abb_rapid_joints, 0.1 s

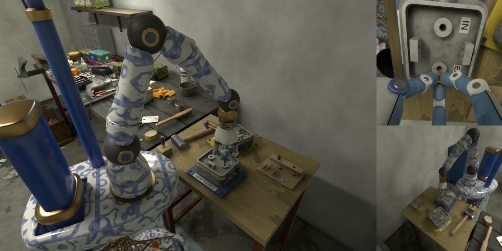R joints -7 16 -6 125 3 39 -3, 423 5 118, 1 0 -100, 100 2 1, 5, tips 0 -10 146, 8 6 146, -9 5 147. Torso joints 544. Base. Camera 111 -560 708, 23 79 -56, 95 -31 -5
MoveAbsJ [-6.5,16.2,-6.4,124.7,2.7,38.7,-2.6], vmax, fine, tool0;
g_MoveTo 4.6;
Set_thumb [0.0,-10.1,146.2];
Set_index [8.5,5.5,146.4];
Set_middle [-9.4,5.1,146.6];
Set_torso [544.1];
Set_base [0.0,0.0,0.0];

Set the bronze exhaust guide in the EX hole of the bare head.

MoveAbsJ [-6.6,16.8,-6.3,124.6,2.8,38.3,-2.5], vmax, fine, tool0;
g_MoveTo 0.0;
Set_thumb [0.0,-4.4,142.6];
Set_index [0.2,1.9,142.3];
Set_middle [-1.7,-0.5,142.3];
Set_base [0.2,0.1,0.0];
